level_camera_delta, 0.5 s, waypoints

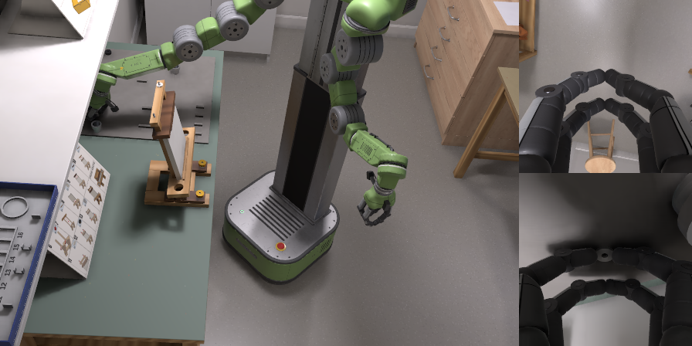R -488 1564 1602, -32 93 19, -51 0 -86, 13, tips 19 -15 131, 18 14 131, -18 6 130, -18 -6 130. L 499 1429 1073, 0 100 0, 96 0 28, 0, tips 19 5 146, 18 -8 146, -18 -7 146, -18 6 146. Base. Camera 1579, 7 76 65, 100 -10 0

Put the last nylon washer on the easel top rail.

R501473493500498500487t500503498i500495498m500498499r500502499 L500500500t500497499i500504498m500503498r500497498 B500500500
